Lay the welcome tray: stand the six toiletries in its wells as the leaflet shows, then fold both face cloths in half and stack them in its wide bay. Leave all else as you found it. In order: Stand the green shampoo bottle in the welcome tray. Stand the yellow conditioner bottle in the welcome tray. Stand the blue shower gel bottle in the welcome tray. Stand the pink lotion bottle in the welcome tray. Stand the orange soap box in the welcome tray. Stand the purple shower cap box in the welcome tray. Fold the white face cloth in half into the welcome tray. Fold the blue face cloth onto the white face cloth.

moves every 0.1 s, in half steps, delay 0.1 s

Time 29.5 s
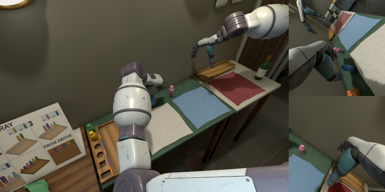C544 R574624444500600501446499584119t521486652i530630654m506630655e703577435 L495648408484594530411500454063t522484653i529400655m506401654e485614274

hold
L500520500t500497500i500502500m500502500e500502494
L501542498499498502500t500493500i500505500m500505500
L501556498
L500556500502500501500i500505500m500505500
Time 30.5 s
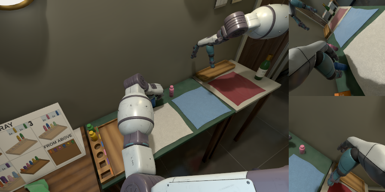C544 R574624444500600501446499584119t521486652i530630654m506630655e704577435 L495664408484594530412500453043t522474654i529411655m506410654e489619272

Lt499495500i500506500m500505500
Lt500495500i500506500m500505500
Lt500495500i500506500m500505500
Lt500494500i500506500m500505500
Lt500494500i500506500m500505500
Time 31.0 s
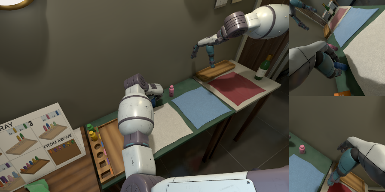C544 R574624444500600501446499584119t521486652i530630654m506630655e704577435 L495664408484594530412500453028t521468654i530420655m506418654e489619272

Lt500500499i500501499m500505500
Lm500505500
L500498500t500496499i500503499m499500500
L500478500t501489498i500507499m500500499
L500452500t501485498i500509499m500501499
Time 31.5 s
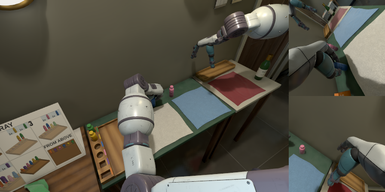C544 R574625444500600501446499584119t521486652i530630654m506630655e704577435 L495664408484594530412500453025t521468653i530422654m506424655e489619272

L500422500t501486497i499510497m500504498
L498406495
L480406480t502486497i499511497
L461422462t502485496m501504498
L440456442t502484496i500512496m501505498
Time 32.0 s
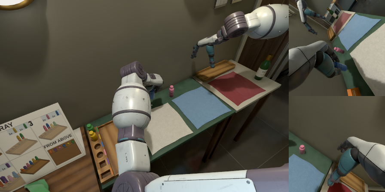C544 R574624444500600501446499584119t521486652i530630654m506630655e704577435 L493643405483594531412500453022t521465654i530423655m505423654e482611270

L427484431
L423506425e484478432
L423510425
L423512425
L423512425
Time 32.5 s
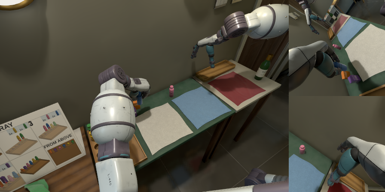C544 R574624444500600501446499584119t521486652i530630654m506630655e704576435 L475640388484594531412500453021t521465654i531423655m506423654e479606256

L423512425
L423512425
L423512425
L423512425
L422510427e494474459
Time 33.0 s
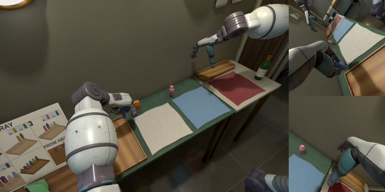C544 R574624444500600501446499584119t521486652i530630654m506630655e704576435 L455643368484594531412500453021t521465654i531423655m506423654e478602241

L425512426
L423512425
L423512425498500499500
L422510427
L429514431
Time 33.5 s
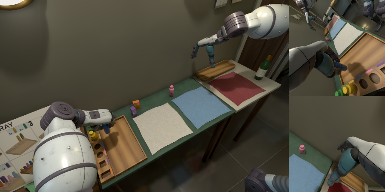C544 R574624444500600501446499584119t521486652i530630654m506630655e704577435 L432646347485594531412501453021t521465654i531423655m506423654e477596230

L446526448
L467534469
L486534486e500500500
L497524497
L500512500
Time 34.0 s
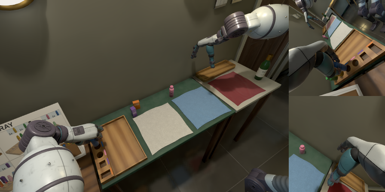C544 R574625444500600501446499584119t521486652i530630654m506630655e704577435 L422652337485594531412501453021t521465654i531423655m506423654e477596229

hold
hold
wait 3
Lt503484496
hold
hold
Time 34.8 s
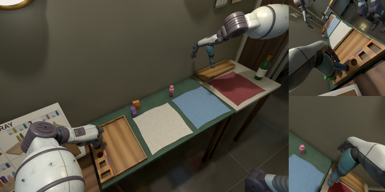C544 R574624444500600501446499584119t521486652i530630654m506630655e704577435 L422654337484594530412500453021t521465654i531423655m506423654e477596229

L497502501496500494500
L497504503491500490500
L498506506493500491500
L499506504
L499506497498500499500
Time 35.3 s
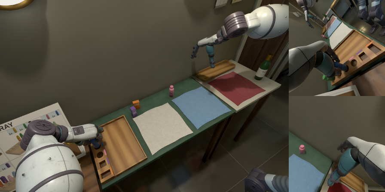C544 R574625444500600501446500584119t521486652i530630654m506630655e703577435 L421655337490596526412503453021t521465654i531423655m506423654e476596234

L501506498
L500510500
L500516500
L500520500
L500522500
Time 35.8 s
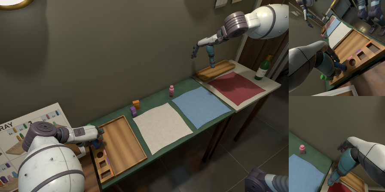C544 R574624444500600501446499584119t521486652i530630654m506630655e704577435 L421658337489596526412503453021t521465654i531423655m506423654e476597235

L500522500
L500518500
L502510501
hold
L500500500
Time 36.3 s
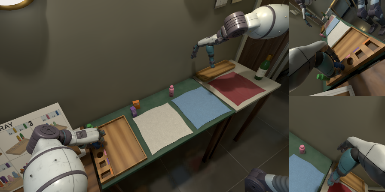C544 R574624444500600501446499584119t521486652i530630654m506630655e704577435 L421662337489596526412503453021t521465654i531423655m506423654e477599236

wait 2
L500500500t502488497i499509498m500503499
L500502500t501496499i500503499m500501499
Lt500501500i500499500m500499500
hold
Li500499500m500499500
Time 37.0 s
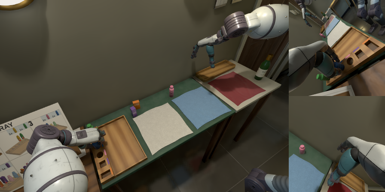C544 R574624444500600501446499584119t521486652i530630654m506630655e704576435 L421663337489596526412503453024t521467654i531422655m506423654e477599236

L500496500t500501500i500499500m500499500
L500474500t500503500i500497500m500496500
L500446500t500506499i500491499m500492500
L504416501t501508499i500490499m500490500
L514404509t501509500i499489500m500489501
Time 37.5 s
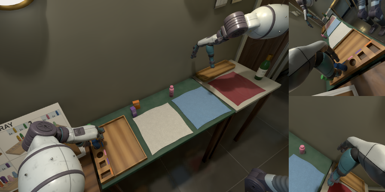C544 R574624444500600501446499584119t521486652i530630654m506630655e703577435 L422652337489596526412503453037t521472653i531414654m506415654e476596234

L534414529500500500500t500509500i499490500m500489500e491474490
L558440551t500510500i499489500m500489500e494486498
L577472564502502501500t500506500
L585496571i500496500
L586508574502500501500
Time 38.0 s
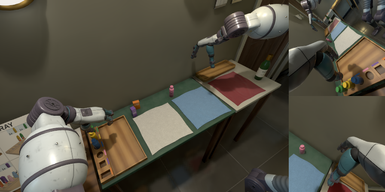C544 R574625444500600501446500584119t521486652i530630654m506630655e704577435 L435639348488596526411502453062t521483653i530401654m506401654e475593233

L586508574
L586508572502500501500
L588508575e507524532
L586510574504500501500e506522536
L584508573
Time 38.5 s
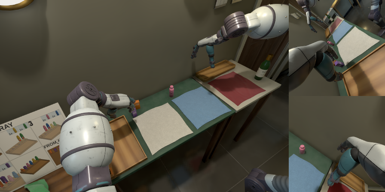C544 R574624444500600501446499584119t521486652i530630654m506630655e703577435 L458641368487596526412501453063t521484653i530400654m506401654e477600241

L586510572
L586508572
L586508574504500501500
L586508574
L586506574
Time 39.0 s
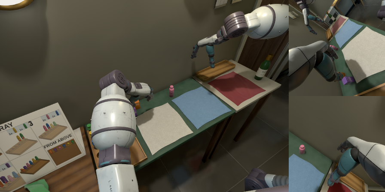C544 R574624444500600501446499584119t521486652i530630654m506630655e703576435 L484644390486595528412501453063t521484653i530400654m506401654e480609257

L586506572502502501500
L586508572e517520564
L586510572502500501500
L586508574504500501500
L586508574
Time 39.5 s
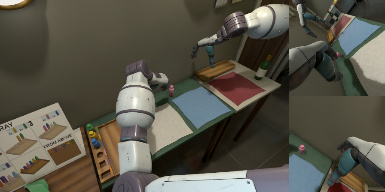C544 R574624444500600501446499584119t521486652i530630654m506630655e703576435 L505646407485595529412500453063t521484653i530400654m506401654e484613272

L585508571
L579506569501500503500
L567506556
L549504539504500501500
L525502520
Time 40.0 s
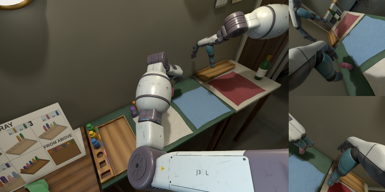C544 R574625444500600501446499584119t521486652i530630654m506630655e703576435 L525648424484594529411499454063t521484653i530400654m506401654e493618291

hold
hold
hold
hold
L500522500498500499500t500497500i500502500m500502500
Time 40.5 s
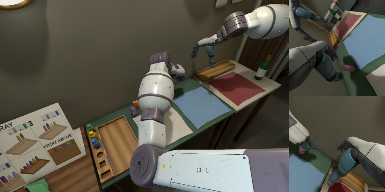C544 R574624444500600501446499584119t521486652i530630654m506630655e703576435 L527648426484594531411500454063t521484653i530400654m506401654e494619293

L500542500t500494500i500505500m500505500
L500556500t500494500
L500558500t500495500i500505500m500505500
L500554500t500496500i500505500m500505500
L502544501t500496500i500505500m500505500
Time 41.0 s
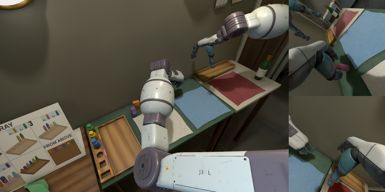C544 R574624444500600501446499584119t521486652i530630654m506630655e704576435 L527660426484594530411500454051t521478653i530406655m506406654e497622292

L500524500i500505500m500505500
L500508500t500496500i500505500m500505500
Lt500496500i500505500m500505500
Lt500496500i500505500m500505500
Lt500496500i500505500m500505500
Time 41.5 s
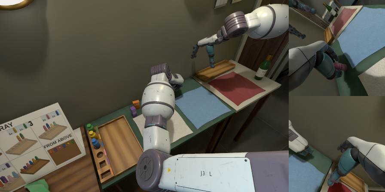C544 R574624444500600501446499584119t521486652i530630654m506630655e704576435 L527664426484594530411500454038t522472653i530414655m506414654e498624291

Lt500495500i500505500m500505500
Lt500495500i500505500m500505500
Lt500495500i500505500m500505500
Lt500495500i500505500m500505500
Lt499500500i500501500m500505500
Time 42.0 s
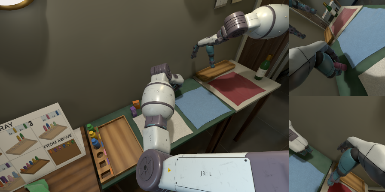C544 R574624444500600501446499584119t521486652i530630654m506630655e704576435 L527664426484594530411500454025t522467654i530421655m506422654e498624291

L500496500t500496499i500502500m500500499
L499478497t500490497i500505498m500501499
L492458493t501485496i500507497m500502498
L471454470t501487497
L446466444i500508498m500505499
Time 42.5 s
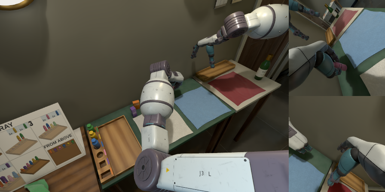C544 R574624444500600501446499584119t521486652i530630654m506630655e704576435 L526658425484594530411500454022t522464653i530422654m506422654e497623291

L429480427t501488497i500509498
L424488421t501487497i500510498
L424494421m501505498
L426496424t501486497
L426496424
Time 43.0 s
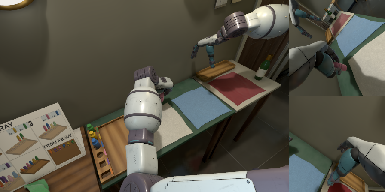C544 R574624444500600501446499584119t521486652i530630654m506630655e704576435 L507654405484594531411500454021t522465653i530423655m506422655e488618273

L426494422e475472423
L424496421e477470423
L424496423e482470427
L426494424
L426494424
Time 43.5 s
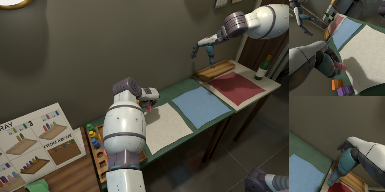C544 R574624444500600501446499584119t521486652i530630654m506630655e704577435 L486652385484594531411500454021t522464653i530423655m506422655e482611252

L426496424
L426496424
L426494422
L426494422
L426496422
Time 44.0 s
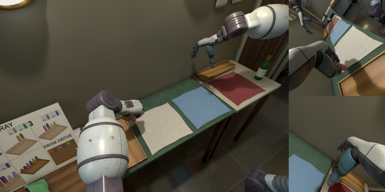C544 R574624444500600501446499584119t521486652i530630654m506630655e704576435 L467651364484594531411500454021t522464653i530423655m506422655e480604234

L424494423e495464449
L424494423e496462454
L424494423e498466459
L426496424e499470461
L426496424
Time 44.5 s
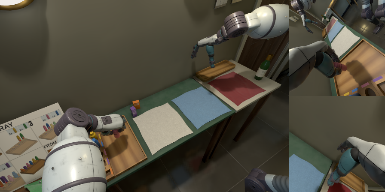C544 R574624444500600501446499584119t521486652i530630654m506630655e704576435 L446649344484594531411500454021t522464653i530423655m506422655e479595221

L426494424
L430496430500498500500
L448512445
L468526465
L484530486
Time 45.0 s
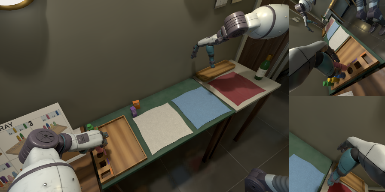C544 R574624444500600501446499584119t521486652i530630654m506630655e704577435 L429650326484594531412501453021t522464653i530423655m506422655e479590214

L494524498
L502514501
L502504501
hold
hold
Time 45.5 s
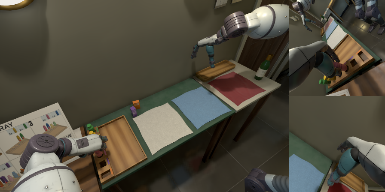C544 R574624444500600501446499584119t521486652i530630654m506630655e704577435 L428654325484594530412500453021t522464653i530423655m506422655e480591215

hold
hold
Lt502486496i499509497m500505498
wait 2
L495502502495500496500
L492504504491500490500
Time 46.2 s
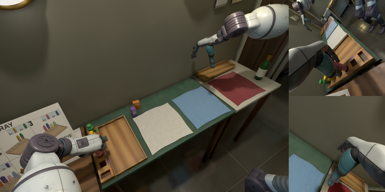C544 R574624444500600501446499584119t521486652i530630654m506630655e704577435 L428654325484594530412500453021t522464653i530423655m506423654e480591215

L493508506
L497512503
L502514501
L501514498
L501518498
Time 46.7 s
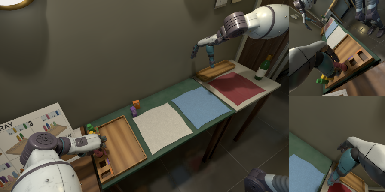C544 R574625444500600501446499584119t521486652i530630654m506630655e703577435 L427657326488596526412502453021t522464653i530423655m506423654e479593220

L500522500
L500522500e501502503
L500516500e499500502
L500508500e499500502
hold
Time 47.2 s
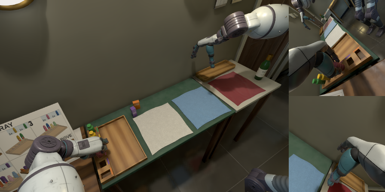C544 R574624444500600501446499584119t521486652i530630654m506630655e704577435 L427662326488596526412502453021t522464653i530423655m506423654e479595220

hold
hold
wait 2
L500500500t500493499i500505499m500503499
L500502500t501500500i500501500m500501500
Lt500501500i500499500m500499500
